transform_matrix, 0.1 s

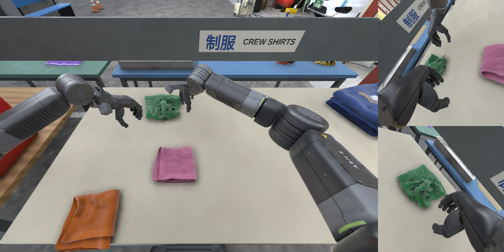R 631 15 901, 0 0 -100, 94 35 0, 43, tips 15 18 124, 21 76 125, 4 76 125, -12 76 122, -28 79 109. L 510 228 927, 0 0 -100, -76 65 0, 43, tips 15 -18 124, 21 -76 125, 4 -76 125, -12 -76 121, -28 -78 109. Base. Head 0 45. Camera 104 2 1356, 66 0 -75, 0 -100 0
right matrix: -0.345 0.938 -0.001 0.631 0.938 0.345 0.000 0.015 0.001 -0.001 -1.000 0.901; gripper: 0.043; thumb: 0.015 0.018 0.124; index: 0.021 0.076 0.125; middle: 0.004 0.076 0.125; ring: -0.012 0.076 0.122; little: -0.028 0.079 0.109
left matrix: -0.645 -0.764 -0.005 0.510 -0.764 0.645 -0.003 0.228 0.005 0.002 -1.000 0.927; gripper: 0.043; thumb: 0.015 -0.018 0.124; index: 0.021 -0.076 0.125; middle: 0.004 -0.076 0.125; ring: -0.012 -0.076 0.121; little: -0.028 -0.078 0.109
base: 0.000 0.000 0.000
head: 0.000 0.786

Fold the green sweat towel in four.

right matrix: -0.338 0.941 0.012 0.632 0.941 0.338 0.004 0.017 0.000 0.013 -1.000 0.900; gripper: 0.042; thumb: 0.015 0.020 0.124; index: 0.021 0.074 0.125; middle: 0.004 0.074 0.125; ring: -0.012 0.074 0.122; little: -0.028 0.076 0.109
left matrix: -0.646 -0.763 -0.005 0.510 -0.763 0.646 -0.004 0.228 0.006 0.002 -1.000 0.927; ring: -0.013 -0.075 0.122
